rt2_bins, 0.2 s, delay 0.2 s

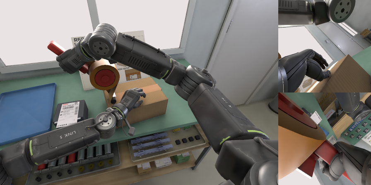R 628 3 1108, 94 23 -26, -33 81 -48, 0, tips 7 32 87, 16 26 84, 5 24 67, -6 22 66, -15 24 67. L 496 -226 943, 40 -69 -61, -31 53 -79, 12, tips 13 -28 103, 18 -53 105, 4 -53 105, -10 -53 102, -23 -55 92. Base. Head -26 41. Camera 128 -37 1345, 68 -32 -66, -43 -90 0

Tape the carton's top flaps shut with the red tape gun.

0 129 141 124 111 128 129 255 128 128 128 128 128 128 128 128 128 128 128 128 128 128 128 128 128 128 128 128 128 111 127 129 128 128 128 128 128 128 128 128 128 128 128 128 128 128 128 128 128 128
